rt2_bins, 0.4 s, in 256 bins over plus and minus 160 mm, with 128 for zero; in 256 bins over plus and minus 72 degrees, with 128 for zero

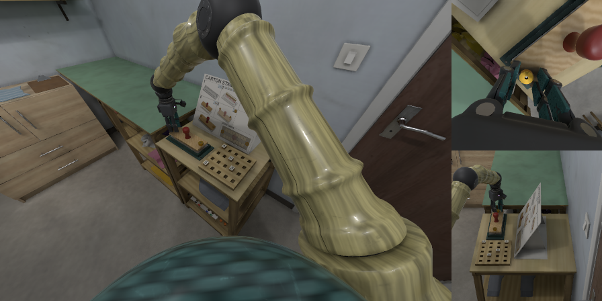R 817 216 73, 0 0 -100, -99 11 0, 35. Head -5 46. Camera 131 -7 566, 70 -6 -71, -8 -100 0

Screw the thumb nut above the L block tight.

0 128 128 128 128 128 149 175 128 128
